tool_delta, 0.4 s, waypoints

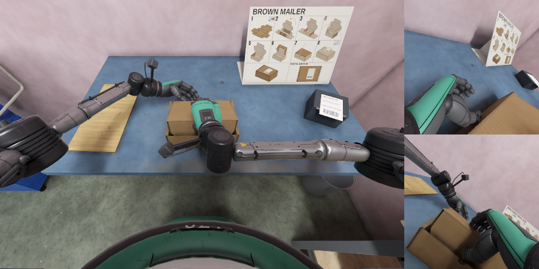R -13 395 316, -9 89 45, -14 -45 88, 53, tips 15 13 124, 21 81 125, 4 80 125, -13 81 121, -28 83 109. L -37 462 481, 81 48 -35, -29 -19 -94, 41, tips 15 -19 125, 21 -75 126, 4 -75 125, -13 -76 122, -28 -78 109. Base. Head 0 52. Camera 1334, 0 83 55, 100 0 0

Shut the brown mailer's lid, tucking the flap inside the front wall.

R500498506499499500485t501504501i500500500m500500500r500500500l500500500 L500499500500500500499t500500500i500500500m500500500l500500500
